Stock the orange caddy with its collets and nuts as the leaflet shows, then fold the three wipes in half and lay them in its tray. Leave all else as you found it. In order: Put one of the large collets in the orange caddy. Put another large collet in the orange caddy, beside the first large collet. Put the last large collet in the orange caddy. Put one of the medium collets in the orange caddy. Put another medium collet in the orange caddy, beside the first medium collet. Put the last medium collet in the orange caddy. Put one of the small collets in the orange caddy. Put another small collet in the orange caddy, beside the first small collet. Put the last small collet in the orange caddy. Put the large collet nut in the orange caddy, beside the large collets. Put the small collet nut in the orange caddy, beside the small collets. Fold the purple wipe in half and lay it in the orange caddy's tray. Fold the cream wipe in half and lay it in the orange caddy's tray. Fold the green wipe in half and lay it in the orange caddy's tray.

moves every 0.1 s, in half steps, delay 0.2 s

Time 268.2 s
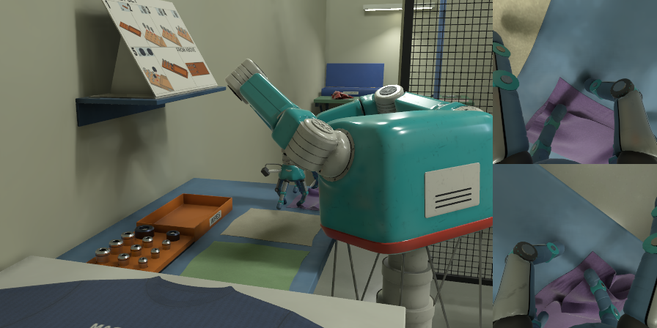C512 R553615685500600500587500451039t500474623i596500608m500526623r408500612e622540673 L536615641500600500413500549036t500525623i592500612m500476623r408500612e502517595

hold
R503496498m500503500e497492499 L502496499m500498501
R507496496m500501500 L503496498m500499500
R510496494m500500499 L505498497m500501500
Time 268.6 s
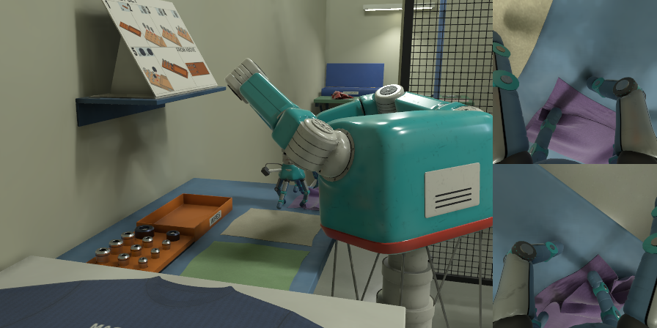C512 R554615685500600500587500451046t500473623i596500608m500532625r408500612e622539673 L536615640500600500413501549048t500528623i592500612m500466625r408500612e502517595

R513498494m500496499 L506498498m500504499
R513498494m500495499 L505498497m500506499
R513496494 L505498497m500506499
R513496494 L505496497i502500498m500504499
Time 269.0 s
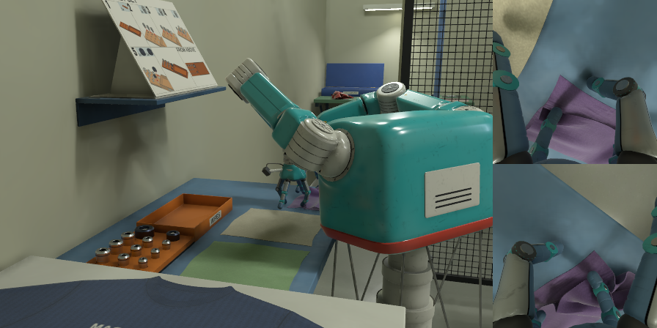C512 R556615683500600500587500451044t500473623i596500608m500530624r408500612e624538674 L537615640500600500413501549045t500528623i592500612m500469624r408500612e503517595

R512496492 L505496497
R508498495
R507498496 L502498499i502500498
hold
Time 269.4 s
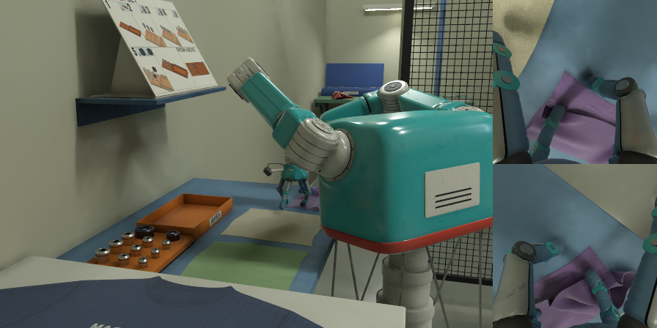C512 R558615682500600500587500451041t500473623i596500608m500528623r408500612e626537675 L538615640500600500413501549041t500528623i591500613m500473623r408500612e503516595

R502496499 Lr498500498
Li504500497
Lr496500496
hold
R502500499 Li503500497
